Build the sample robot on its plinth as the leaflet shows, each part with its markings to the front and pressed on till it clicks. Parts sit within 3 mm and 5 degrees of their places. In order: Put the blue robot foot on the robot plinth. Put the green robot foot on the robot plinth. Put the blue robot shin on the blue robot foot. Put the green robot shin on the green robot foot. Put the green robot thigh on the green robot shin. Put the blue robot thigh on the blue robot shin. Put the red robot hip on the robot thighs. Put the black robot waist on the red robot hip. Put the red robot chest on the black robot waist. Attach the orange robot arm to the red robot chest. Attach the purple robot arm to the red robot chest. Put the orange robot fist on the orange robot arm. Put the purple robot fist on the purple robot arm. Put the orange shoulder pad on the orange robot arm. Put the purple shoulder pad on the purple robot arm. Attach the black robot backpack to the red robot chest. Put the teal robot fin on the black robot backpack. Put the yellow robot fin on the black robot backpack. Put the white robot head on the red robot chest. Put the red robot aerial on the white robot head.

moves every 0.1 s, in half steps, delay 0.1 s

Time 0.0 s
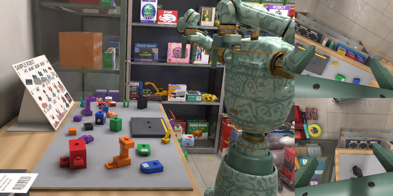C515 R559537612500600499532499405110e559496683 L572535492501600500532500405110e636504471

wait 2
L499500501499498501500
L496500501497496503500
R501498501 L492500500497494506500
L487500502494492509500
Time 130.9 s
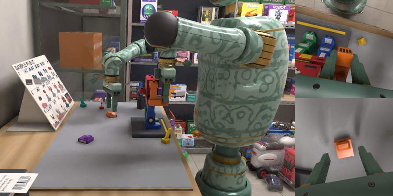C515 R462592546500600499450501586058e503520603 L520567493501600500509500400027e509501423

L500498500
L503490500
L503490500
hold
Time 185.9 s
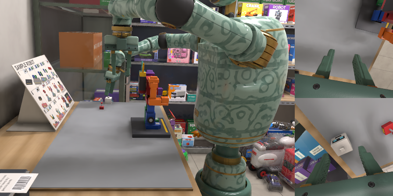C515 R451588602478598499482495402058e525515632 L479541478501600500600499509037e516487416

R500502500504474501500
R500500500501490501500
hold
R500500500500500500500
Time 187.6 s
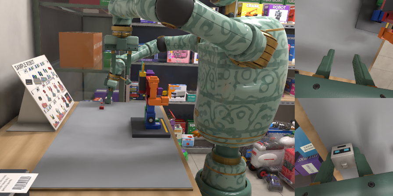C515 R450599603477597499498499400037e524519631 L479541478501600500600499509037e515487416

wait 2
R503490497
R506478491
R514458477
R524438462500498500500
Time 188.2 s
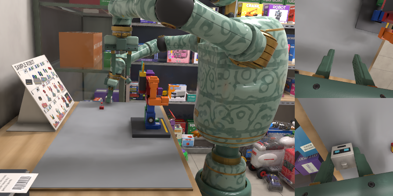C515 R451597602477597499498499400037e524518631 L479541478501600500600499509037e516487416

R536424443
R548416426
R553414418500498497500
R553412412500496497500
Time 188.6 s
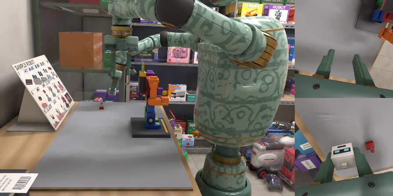C515 R458581590477597499499499400037e527512633 L479541478501600500600499509037e515487416

R553410412
R555412413500496500500
R555412413
R555410413500498497500e470444462 Le500500500
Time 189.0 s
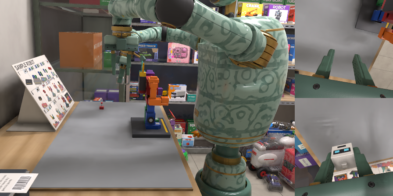C515 R470562571477597499502499400037e524503631 L479541478501600500600499509037e515487416

R553410412500496497500
R553412412
R556410412499496499500
R555412413
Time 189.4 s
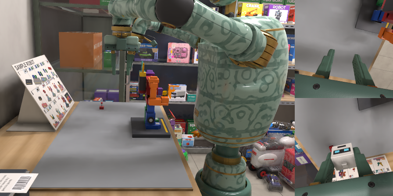C515 R482542552477597499504500400037e517491621 L479541478501600500600499509037e515487416

R556414412
R555424413500496500500
R555446411
R555478413499496499500
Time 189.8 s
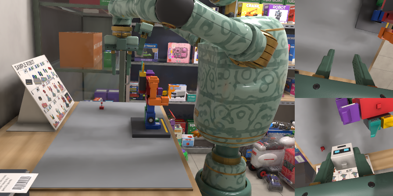C515 R494524533477597498507500400037e512478606 L479541478501600500600499509037e515487416

R549520422
R541556433499498499500
R528576452
R518578470499498499500
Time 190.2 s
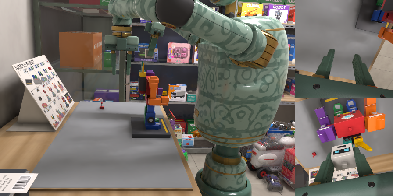C515 R504527517477597498508500400037e507476589 L479541478501600500600499509037e515487416

R511560486
R506536497
R503516500
hold
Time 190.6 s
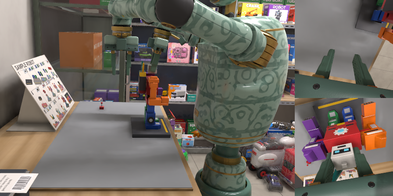C515 R507540513478597498509500400037e502483584 L479541478501600500600499509037e515487416

hold
hold
R500502500
R500504500
R500504500
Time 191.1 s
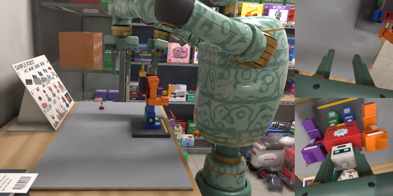C515 R507541513478597498509500400037e502484584 L479541478501600500600499509037e516487416

R500506500
R501506499
R501506499
R500506500
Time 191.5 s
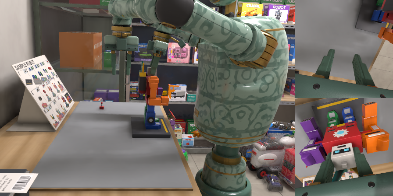C515 R507543513478598498509500400037e502484584 L479541478501600500600499509037e516487416

R500506500
R501504501
hold
hold
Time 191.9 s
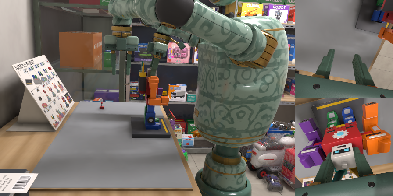C515 R506544513478597498509500400037e502485584 L479541478501600500600499509037e515487416

R500506500
R500514500
R503512500
hold
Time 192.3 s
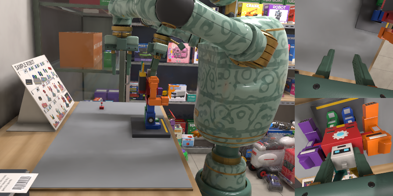C515 R506545512478597498509500400037e501486583 L479541478501600500600499509037e516487416

R500504500500500500500
R500496500
R500494500
hold
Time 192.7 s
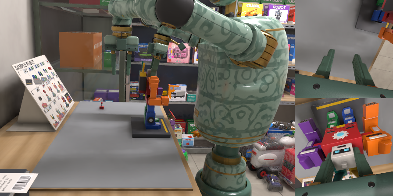C515 R506545512478597498509500400037e501485583 L479541478501600500600499509037e515488416

R501494501
hold
R501494501500500500515
hold
hold
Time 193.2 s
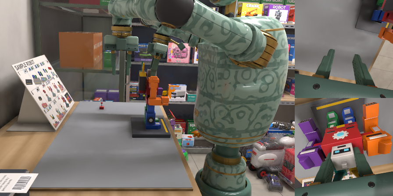C515 R506545512478598498509500400037e501486584 L479541478501600500600499509037e516487416

hold
hold
hold
hold
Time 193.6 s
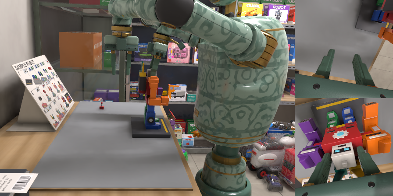C515 R506544513478597497509499400052e502485584 L479541478501600500600499509037e516487416

hold
hold
R501492499
R501482499
R500468500
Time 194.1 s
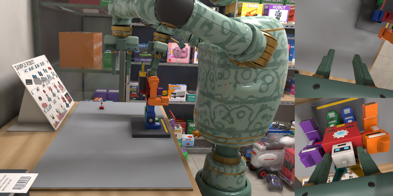C515 R506543512478597498509500400052e502485584 L479541478501600500600499509037e515487416

R500456503
R494444509500506500500e511478511
R485440518499514499490e513482521
R466446534494524497500e517484542
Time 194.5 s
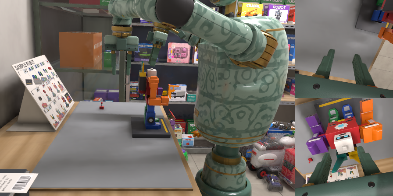C515 R505532514478597498506499400052e504480585 L479541478501600500600499509037e515487416

R452462551491536494500
R440490567491546492500
R431522573491552492500
R428554575493554493500
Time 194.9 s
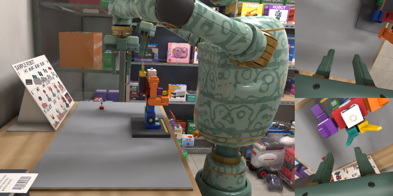C515 R494527526483598497476493403042e507480597 L479541478501600500600499509037e516487416

R428576575494554492500
R428586575494554492500
R430590574496552493500
R430592574496554493500
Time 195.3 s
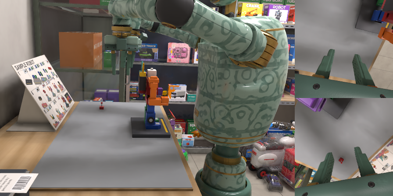C515 R477544542489599498439492422042e509492610 L479541478501600500600499509037e516487416

R430594574497554494500
R430592574497554494500
R428594575497554494500
R430592574500552494500
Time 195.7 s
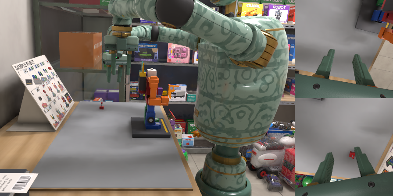C515 R461564559495600498411494454042e510505615 L479541478501600500600499509037e516487416

R435590568500550494500
R447584554500542497500
R461570540501530499500
R478550523501516499500
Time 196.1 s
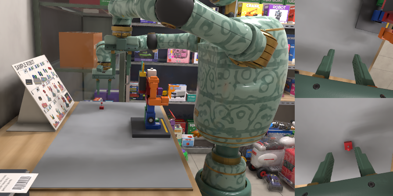C515 R448583573499600499401499487042e508516613 L479541478501600500600499509037e516487416

R490530507501508501500
R499512499500502503500
R501502499
hold
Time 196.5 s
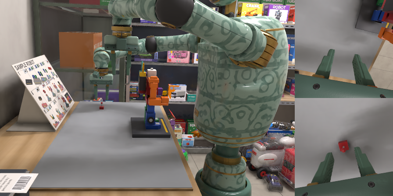C515 R446589575500600499400500492042e507520611 L479541478501600500600499509037e515487416

hold
R499508499
R500516500
R501526499
R501534499500498500500
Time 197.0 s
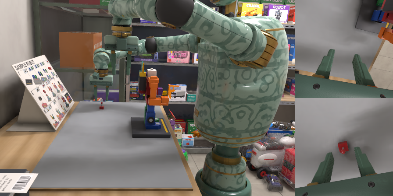C515 R445591575499600499400499492042e507521610 L479541478501600500600499509037e516487416

R501534499
R501530499
R501524499
R500514500501500501460
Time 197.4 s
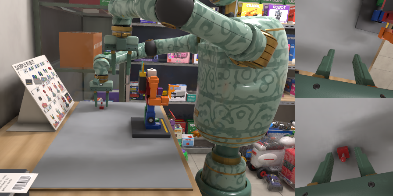C515 R445598575500600499400500491042e507525609 L479541478501600500600499509037e515487416

R501506501500500500460
R503502500500500500460
hold
hold
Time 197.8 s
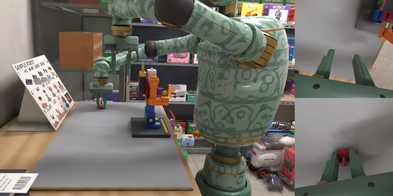C515 R445600575499600499400499491021e507526608 L479541478501600500600499509037e516487416

R500498500
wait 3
R503488497
R507472496500504500500
R517450486500514500500
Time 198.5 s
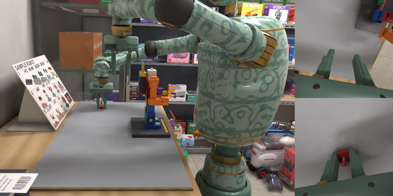C515 R446599574499600499400499491021e507525608 L479541478501600500600499509037e516487416

R529428470500522500500
R545410454500532500500
R558398442499540499500
R563394436500544497500
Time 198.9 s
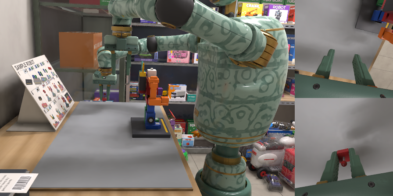C515 R452585568498600499400498508021e508518613 L479541478501600500600499509037e516487416

R563394433500548497500
R563394433499548499500e494466492
R566394433500548497500e490464482
R566394433500548497500
